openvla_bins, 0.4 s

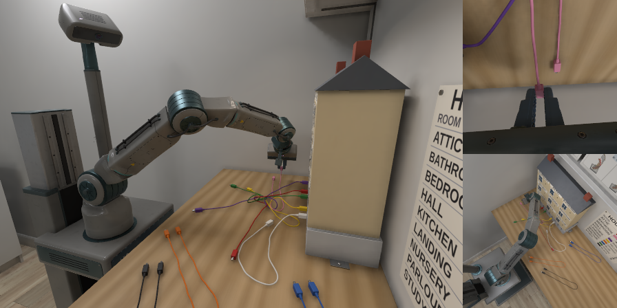R 215 50 980, 15 61 78, -97 -6 24, 11. Base. Camera 1268, -2 -96 -26

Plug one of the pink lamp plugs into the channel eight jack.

127 129 123 128 135 130 0 128 128 128
